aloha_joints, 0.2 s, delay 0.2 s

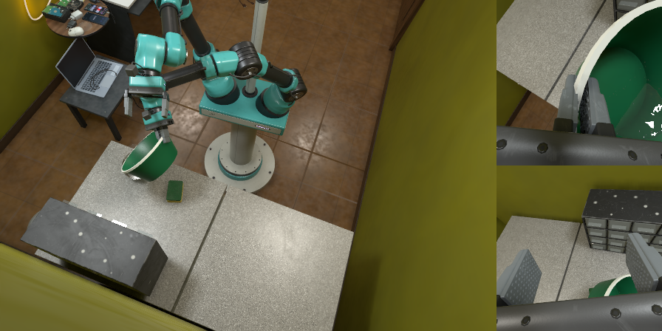R joints -24 10 85 -37 29 -158, 662 -196 584, 88 23 -42, 24 -97 -2, 94. L joints -51 52 62 107 -86 66, 596 -207 316, 71 50 -49, 29 -85 -45, 7. Camera 1168 176 1408, -46 -4 -89, -25 96 8
[-0.886, 0.913, 1.075, 1.860, -1.492, 1.148, 0.08, -0.421, 0.173, 1.489, -0.638, 0.514, -2.762, 1.00]

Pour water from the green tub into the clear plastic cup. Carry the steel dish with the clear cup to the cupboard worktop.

[-0.886, 0.912, 1.076, 1.859, -1.491, 1.152, 0.00, -0.421, 0.173, 1.489, -0.638, 0.514, -2.762, 1.00]
